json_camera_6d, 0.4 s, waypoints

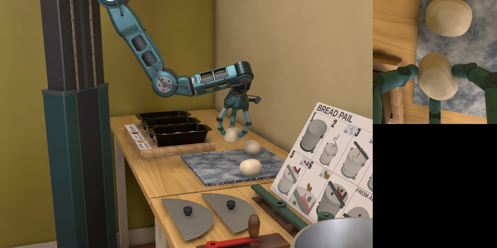R 169 26 1631, -12 95 29, -8 28 -96, 54, tips 0 -36 152, 31 18 152, -30 17 152. Base. Camera 529, -1 -97 -24
{"arm": {"position": [0.169, 0.026, 1.631], "rotation": [0.989, 0.140, -0.043, -0.082, 0.282, -0.956], "gripper": 0.054, "thumb": [0.000, -0.036, 0.152], "index": [0.031, 0.018, 0.152], "middle": [-0.030, 0.017, 0.152]}, "base": [0.000, 0.000, 0.000]}

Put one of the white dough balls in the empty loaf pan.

{"arm": {"position": [0.137, -0.015, 1.655], "rotation": [0.992, 0.124, 0.012, -0.023, 0.282, -0.959], "gripper": 0.039, "thumb": [0.000, -0.033, 0.152], "index": [0.028, 0.016, 0.152], "middle": [-0.027, 0.016, 0.151]}, "base": [0.000, 0.000, 0.000]}
